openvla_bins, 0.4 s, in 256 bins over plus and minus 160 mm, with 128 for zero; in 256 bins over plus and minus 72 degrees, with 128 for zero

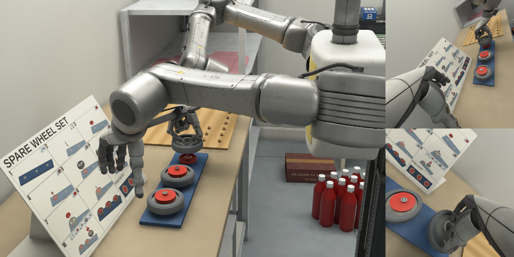R -18 37 1440, 14 89 42, -97 4 24, 15, tips 16 29 122, 18 72 124, 7 48 68, -11 46 60. L -132 102 955, 3 91 41, 55 33 -77, 104, tips 9 10 133, 25 -112 135, 6 -113 135, -11 -113 131. Base. Camera 708, -4 -91 -41

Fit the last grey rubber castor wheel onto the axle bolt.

129 147 137 128 128 128 1 128 128 128 128 128 128 128 128 128 128 128 128 128 128 128 128 128 128 255 128 128 128 128 128 128 128 128 128 128 128 128 128 128 128
